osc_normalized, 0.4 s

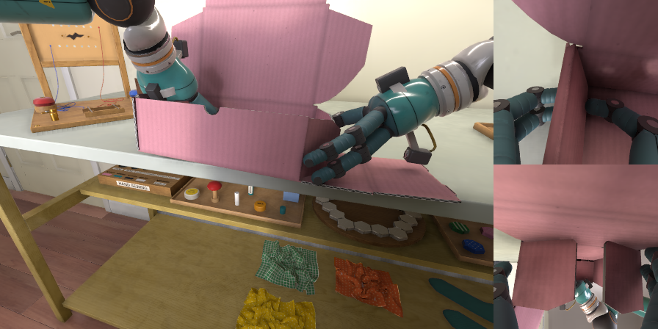R 518 28 816, -6 87 -49, -100 -7 1, 126, tips 0 -86 139, 12 87 139, -12 86 139. L 567 254 807, 58 5 -82, 3 -100 -4, 21, tips 0 19 129, 12 -19 131, -12 -19 132. Base. Head 17 25. Camera 183 27 936, 86 26 -43, 29 -96 0

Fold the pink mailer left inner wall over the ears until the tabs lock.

[0.000, 0.000, 0.000, 0.000, 0.000, 0.000, -1.00, 0.000, 0.000, 0.000, 0.000, -0.008, 0.002, 0.000, 0.000, 0.000, -0.004, 0.002, -0.022, -0.041, 0.110, -0.002, 0.93, 0.000, 0.000, 0.000, 0.000, 0.000, 0.000, 0.000, 0.007, -0.005, 0.000, 0.000, 0.000, 0.000, 0.000]
